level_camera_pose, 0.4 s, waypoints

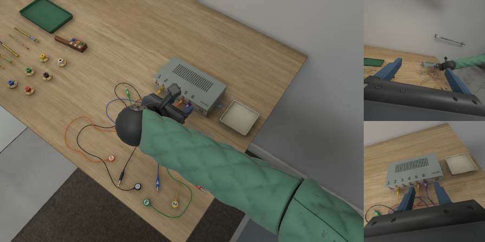R 5 656 399, 45 63 63, 81 0 -58, 48. L -504 390 253, 76 8 64, 65 -5 -76, 110. Camera 734, 1 88 47, 100 -1 0
R501664350545563563581500442048 L374598313576508564565495424110

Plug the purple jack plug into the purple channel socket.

R495652341546563563581500441110 L374597313
